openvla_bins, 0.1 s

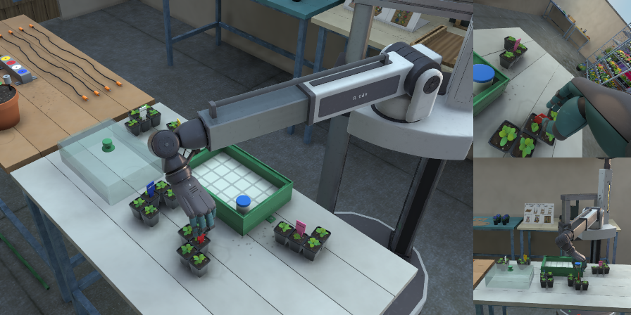R -86 166 1194, -2 77 64, 72 46 -53, 21, tips 15 29 122, 21 64 123, 4 66 123, -12 65 120, -28 70 108. Base. Camera 1852, 2 -77 -64

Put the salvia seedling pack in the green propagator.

127 133 132 128 128 128 36 128 129 128 128 128 128 128 126 128 128 126 128 128 127 128 128 128 128
